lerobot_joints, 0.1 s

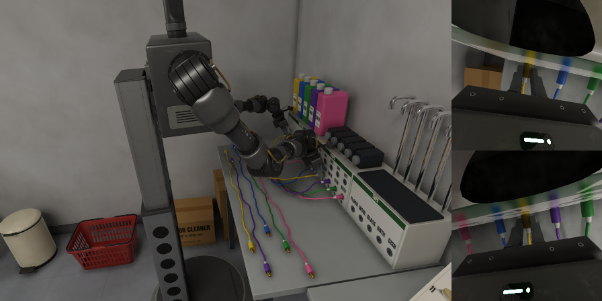R joints 31 -6 -44 63 3 -72 45, 608 -8 53, 42 -2 -91, -6 -100 0, 16. L joints 27 18 13 60 -40 -61 18, 636 435 53, 41 -3 -91, -7 -100 0, 16. Torso joints 928. Base. Camera 17 -959 745, 15 87 -46, 98 -20 -6
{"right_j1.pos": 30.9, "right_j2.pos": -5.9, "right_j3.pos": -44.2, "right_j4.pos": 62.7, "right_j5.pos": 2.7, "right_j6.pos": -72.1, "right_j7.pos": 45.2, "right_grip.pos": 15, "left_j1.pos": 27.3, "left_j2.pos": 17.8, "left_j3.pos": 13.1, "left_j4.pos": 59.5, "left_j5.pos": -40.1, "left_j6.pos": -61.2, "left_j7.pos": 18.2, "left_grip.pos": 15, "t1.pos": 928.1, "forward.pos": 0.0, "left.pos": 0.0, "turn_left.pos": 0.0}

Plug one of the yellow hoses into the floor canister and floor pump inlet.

{"right_j1.pos": 30.9, "right_j2.pos": -5.6, "right_j3.pos": -45.3, "right_j4.pos": 62.9, "right_j5.pos": 3.4, "right_j6.pos": -71.9, "right_j7.pos": 45.5, "right_grip.pos": 28, "left_j1.pos": 27.3, "left_j2.pos": 17.8, "left_j3.pos": 13.1, "left_j4.pos": 59.5, "left_j5.pos": -40.1, "left_j6.pos": -61.2, "left_j7.pos": 18.2, "left_grip.pos": 24, "t1.pos": 928.1, "forward.pos": 0.0, "left.pos": 0.0, "turn_left.pos": 0.0}
